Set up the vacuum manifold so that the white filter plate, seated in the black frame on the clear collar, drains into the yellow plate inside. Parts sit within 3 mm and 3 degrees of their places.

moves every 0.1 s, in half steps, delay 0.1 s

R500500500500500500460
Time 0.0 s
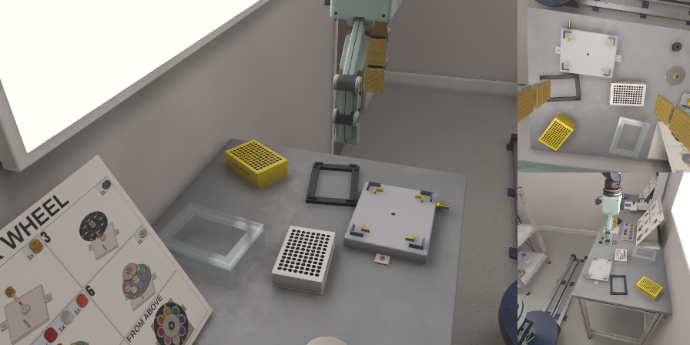C533 R533588423500600500461500408176e619426447

R494506509500502500460
R482516524500506500460
R467528543500510500460
R458538557500514500460
R450546568500518500460
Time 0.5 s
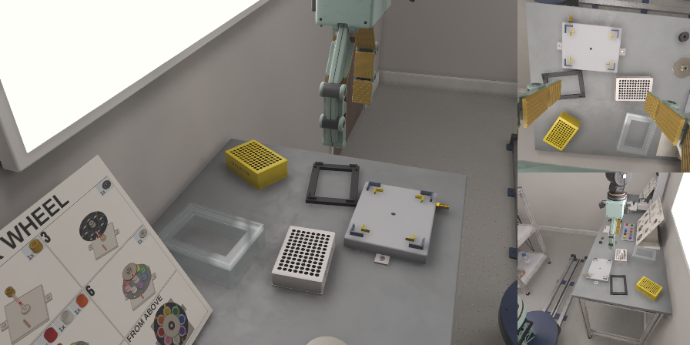C533 R527594432501600500455500411136e612430451

R445550575500520502471
R442552580500520502500
R442550580501520504500
R440552580503520504500
R441552578503520504500
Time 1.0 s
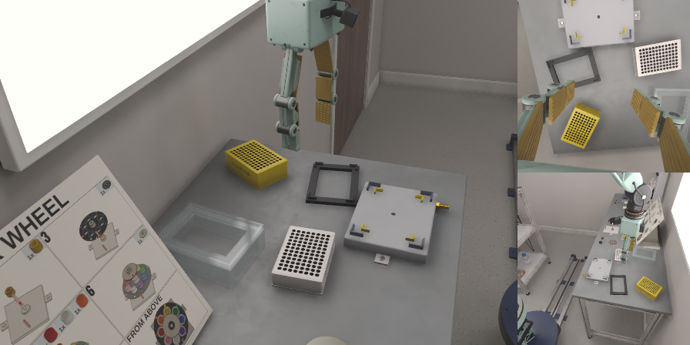C533 R512608453502600499438500421107e596443462

R439552578503520504500
R441552578503518504500
R443554578503520504500
R443558578503520504500
R448554571503518506500
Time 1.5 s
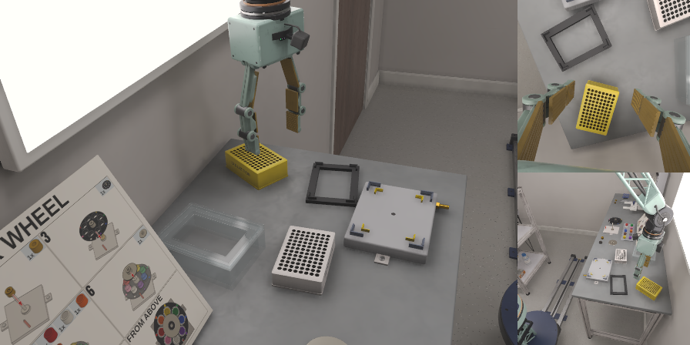C533 R496623474502600499425501434107e581459474

R458546557501514506500
R470536538501510506500
R480528524
R492516510
R496506503
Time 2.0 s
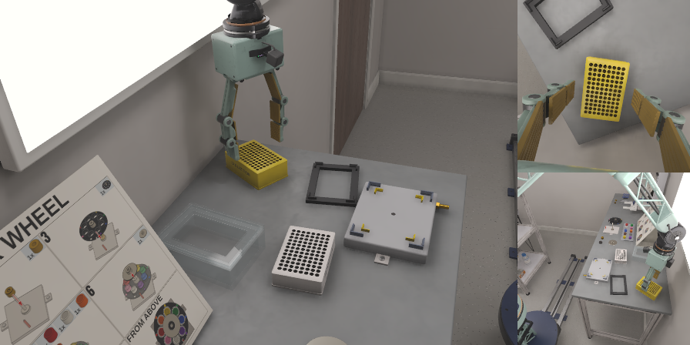C533 R489632484501600499420500440107e575468480

R500500500502500502500
hold
hold
R500510500
R500524500
